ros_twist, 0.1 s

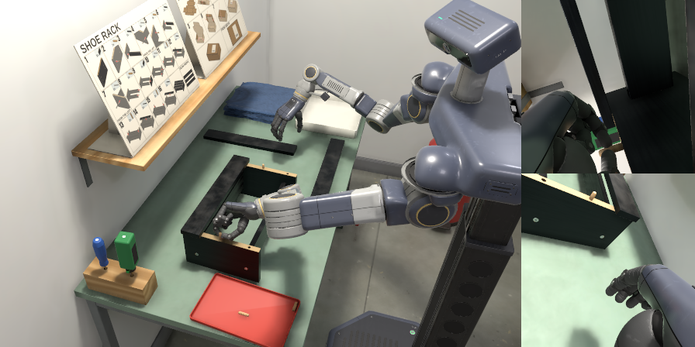R 532 -423 140, 0 1 -100, 60 80 1, 80, tips 15 -1 124, 21 95 125, 4 95 125, -13 94 121, -28 96 107. L 588 173 149, 37 83 -41, -92 38 -6, 0, tips 17 -36 106, 19 -54 108, 6 -44 68, -10 -41 60, -21 -40 54. Base. Camera 205 1004 1093, 23 -75 -62, -95 -30 0

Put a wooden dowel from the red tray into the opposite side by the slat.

right_twist: {linear: {x: 0.000, y: 0.000, z: 0.000}, angular: {x: 0.00, y: 0.00, z: 0.00}}
right_gripper: {position: 0.081}
right_thumb: {thumb_x: 0.000, thumb_y: 0.000, thumb_z: 0.000}
right_index: {index_x: 0.000, index_y: 0.000, index_z: 0.000}
right_middle: {middle_x: 0.000, middle_y: 0.000, middle_z: 0.000}
right_ring: {ring_x: 0.000, ring_y: 0.000, ring_z: 0.000}
right_little: {little_x: 0.000, little_y: 0.000, little_z: 0.000}
left_twist: {linear: {x: 0.000, y: 0.000, z: 0.000}, angular: {x: 0.00, y: 0.00, z: 0.00}}
left_gripper: {position: 0.000}
left_thumb: {thumb_x: 0.000, thumb_y: 0.000, thumb_z: 0.000}
left_index: {index_x: 0.008, index_y: 0.012, index_z: -0.014}
left_middle: {middle_x: 0.001, middle_y: -0.005, middle_z: -0.014}
left_ring: {ring_x: -0.009, ring_y: -0.009, ring_z: -0.017}
left_little: {little_x: -0.008, little_y: -0.013, little_z: -0.012}
cmd_vel: {linear: {x: 0.000, y: 0.000}, angular: {z: 0.00}}
